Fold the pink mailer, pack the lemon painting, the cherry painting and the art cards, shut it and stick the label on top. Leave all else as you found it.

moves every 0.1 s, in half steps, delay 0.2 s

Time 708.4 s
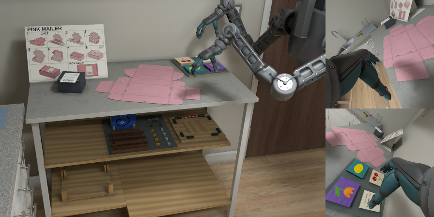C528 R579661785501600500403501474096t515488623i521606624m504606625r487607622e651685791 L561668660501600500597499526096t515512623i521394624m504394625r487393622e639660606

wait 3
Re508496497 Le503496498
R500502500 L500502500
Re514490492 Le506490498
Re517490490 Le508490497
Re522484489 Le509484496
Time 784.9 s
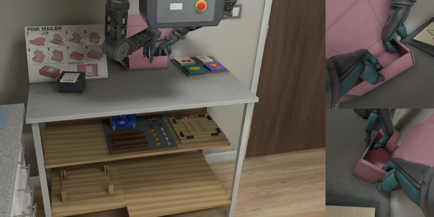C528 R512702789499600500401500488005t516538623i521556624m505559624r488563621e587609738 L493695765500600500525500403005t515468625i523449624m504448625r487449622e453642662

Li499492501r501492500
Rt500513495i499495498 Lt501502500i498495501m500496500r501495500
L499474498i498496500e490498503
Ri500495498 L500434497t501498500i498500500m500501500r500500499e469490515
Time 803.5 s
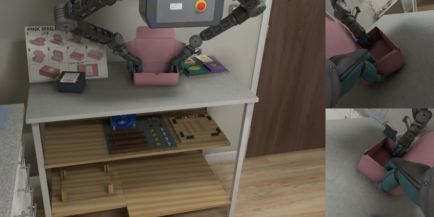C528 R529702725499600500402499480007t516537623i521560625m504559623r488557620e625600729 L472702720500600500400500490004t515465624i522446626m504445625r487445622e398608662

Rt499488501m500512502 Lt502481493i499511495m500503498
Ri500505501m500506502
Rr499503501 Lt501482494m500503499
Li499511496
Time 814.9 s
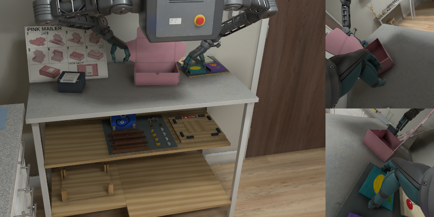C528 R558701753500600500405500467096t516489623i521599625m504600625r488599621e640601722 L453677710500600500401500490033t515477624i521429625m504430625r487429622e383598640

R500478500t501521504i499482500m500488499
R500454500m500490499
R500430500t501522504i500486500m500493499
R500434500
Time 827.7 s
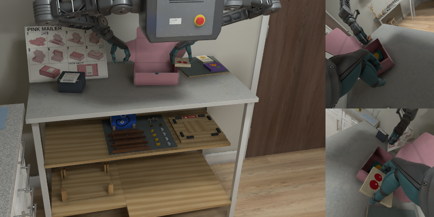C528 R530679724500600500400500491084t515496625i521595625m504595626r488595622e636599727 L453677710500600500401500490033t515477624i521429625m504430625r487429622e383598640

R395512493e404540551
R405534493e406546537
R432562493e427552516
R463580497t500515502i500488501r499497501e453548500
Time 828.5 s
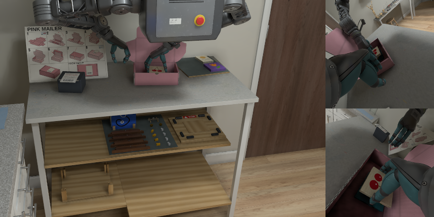C528 R501695721500600499400500491084t515496625i521594625m504595626r487595622e609616737 L453677710500600500401500490033t515477624i521429625m504430625r487429622e383598640

R503508500t500499500i500503500m500503500r501503500
Rt500498500i500504500m500505500r500505500
Rt500493497i500512497m500513498r500510499
R502500499t500486493i500516495m500515497r500514497
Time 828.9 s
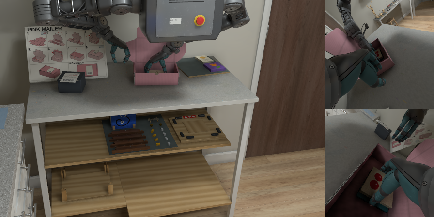C528 R501699721500600500400500491090t514492624i521597625m504597626r488597622e609618736 L453677710500600500401500490033t515477624i521429625m504430625r487429622e383598640

Rt501485492i500512496m500510497
Rt501495497i500504498r500506498
Rt500502501i500499500
Rt500505503
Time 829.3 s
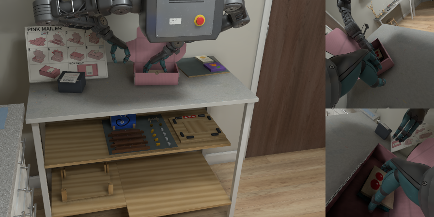C528 R502699721500600500400500491096t515478617i521612621m504611623r488611619e609618736 L453677710500600500401500490033t515477624i521429625m504430625r487429622e383598640

hold
Rt500501500
hold
hold
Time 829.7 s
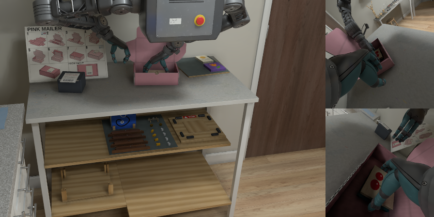C528 R502699721500600500400500491096t515483620i521611621m504611623r488612619e609618736 L453677710500600500401500490033t515477624i521429625m504430625r487429622e383598640

R500456500t500510504i500490504m500489503r500490503
R503414500t500504502i500498501m500499501r500494503
R522396503t500502501i500498502m500497502r500497502
R548414504t500502501i500499501m500495501r500496500
R579446506m500496501
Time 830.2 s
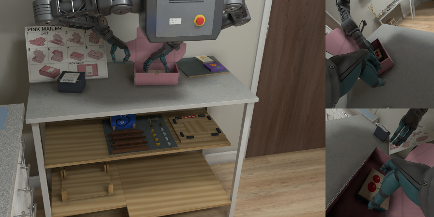C528 R502688722500600501400500491096t515488623i521606623m504607624r488605622e613612737 L453677710500600500401500490033t515477624i521429625m504430625r487429622e383598640

R599476509499498498500i500495501m500495500e591446465
R610496508497496500500t500503501i500497501m500498500e594446453
R610500508498492501500i500497501
R610500508500492500500t500503501i500498501
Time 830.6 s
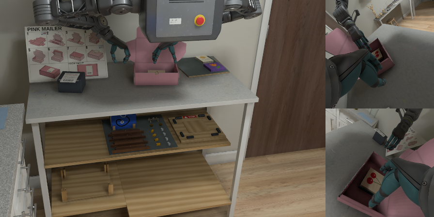C528 R519679723500600501401500490096t515490624i521603625m504602625r488601621e630601731 L453677710500600500401500490033t515477624i521429625m504430625r487429622e383598640

R610500508499490498500
R612500510499490498500
R612500510500490500500
R610500508500492500500
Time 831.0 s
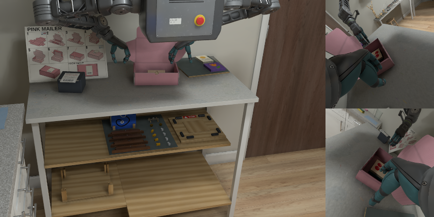C528 R541679725500600500401500484093t515493625i521601626m504601625r488601621e647592716 L453677710500600500401500490033t515477624i521429625m504430625r487429622e383598640

R610502511499490498500
R605502524499490498500
R597502540500490500500
R574502567500490500500
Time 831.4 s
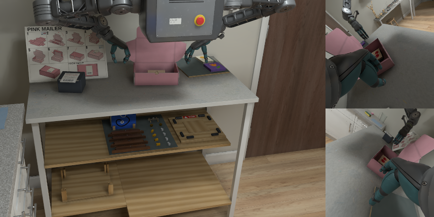C528 R563679727500600500402500478093t515493625i521601626m504601625r488601621e657587700 L453677710500600500401500490033t515477624i521429625m504430625r487429622e383598640

R549504590500490500500
R524506607500490500500
R509506610500490500500
R502506610502490499500e459514575
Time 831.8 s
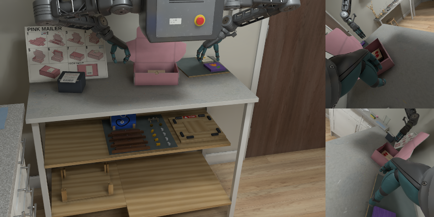C528 R576680742499600500404499472093t515493625i521601626m504601625r488601621e656587702 L453677710500600500401500490033t515477624i521429625m504430625r487429622e383598640

R500506612502492499500e453510577
R503506612502492499500
R503506612500492497500
R503506612502492499500
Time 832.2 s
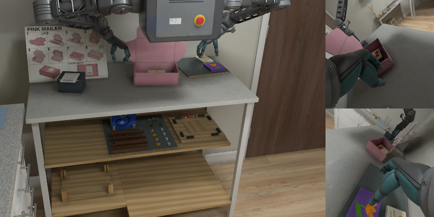C528 R577681764499600500406500466093t515493625i521601626m504601625r488601621e647590717 L453677710500600500401500490033t515477624i521429625m504430625r487429622e383598640

R503506612502490499500
R503506612500490500500
R503504605502492499500e413522567
R501502569502496499500
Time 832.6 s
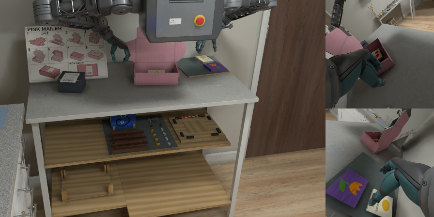C528 R578682786500600500409500459093t515493625i521601626m504601625r488601621e633595731 L453677710500600500401500490033t515477624i521429625m504430625r487429622e383598640

R504500529
hold
hold
R500500500
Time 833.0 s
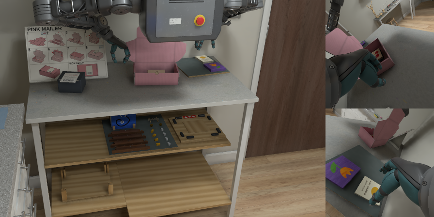C528 R578683798500600500410500457093t515493625i521601626m504601625r488601621e625597736 L453677710500600500401500490033t515477624i521429625m504430625r487429622e383598640

R500518500
R500548500
R498570501
R498572501
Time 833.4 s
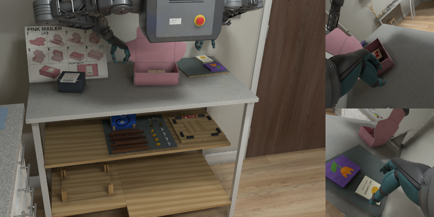C528 R578685798500600500410500457093t515493625i521601626m504601625r488601621e623599737 L453677710500600500401500490033t515477624i521429625m504430625r487429622e383598640

R501560502
R501548502
R501532502
hold
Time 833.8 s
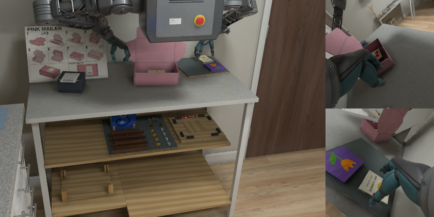C528 R578698798500600500410500457093t515493625i521601626m504601625r488601621e617606738 L453677710500600500401500490033t515477624i521429625m504430625r487429622e383598640

hold
hold
Rt500510500i500489500m500488500r500487500
hold
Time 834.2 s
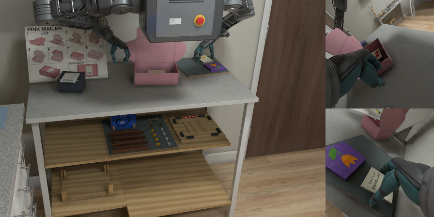C528 R578701798500600500410500457093t515493625i521601626m504601625r488601621e616608738 L453677710500600500401500490033t515477624i521429625m504430625r487429622e383598640

R500500500t500509499i500491499m500488500r500488500
Rt500508499i500507499m500488500r500489500
Rt500502500i500501500m500499500r500499500
Rt499511501i500496500m500500499r500499500
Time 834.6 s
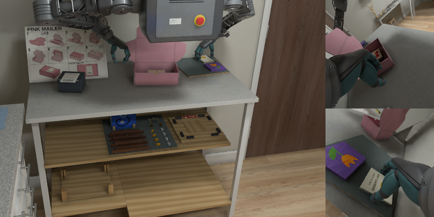C528 R578701798500600500410500457073t516502624i521590626m504589625r488589621e616608738 L453677710500600500401500490033t515477624i521429625m504430625r487429622e383598640

Rt499520501i500487501m500499500r500499500
Rt499520500m500496499
R500498500t499520499i500489500m500491499
R500496500
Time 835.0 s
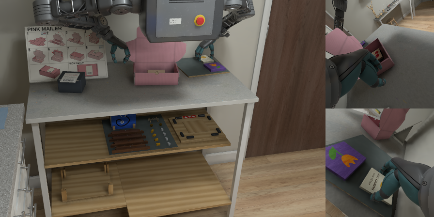C528 R578701798500600500410500457070t516505625i521590626m504590625r487589621e616608738 L453677710500600500401500490033t515477624i521429625m504430625r487429622e383598640

R500494500
R500492500
R500492500
R500494500
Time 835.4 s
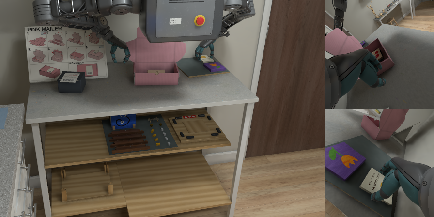C528 R578700798500600500410500457069t516504625i521588626m504589625r487588622e616607738 L453677710500600500401500490033t515477624i521429625m504430625r487429622e383598640

R500488500
R500476500e511480502
R500458500e522468499
R500438500e532460493
